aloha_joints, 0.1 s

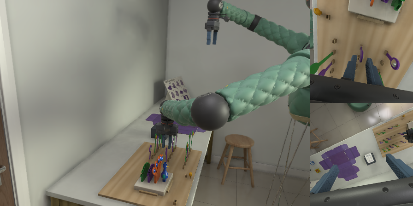R joints 115 42 -90 116 -67 97 -105, 633 -107 663, 0 0 -100, 0 100 0, 110. L joints 63 54 -87 105 70 -76 -26, 708 296 128, -2 0 -100, 98 20 -2, 22. Torso joints 858. Camera 198 1366 688, 46 -84 -26, -87 -49 3
[1.106, 0.943, -1.519, 1.830, 1.225, -1.332, -0.451, 0.20, 2.001, 0.735, -1.574, 2.020, -1.165, 1.684, -1.833, 1.00, 0.858]

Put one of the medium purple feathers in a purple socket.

[1.100, 0.941, -1.521, 1.826, 1.219, -1.325, -0.451, 0.20, 2.001, 0.735, -1.574, 2.021, -1.165, 1.684, -1.832, 1.00, 0.858]
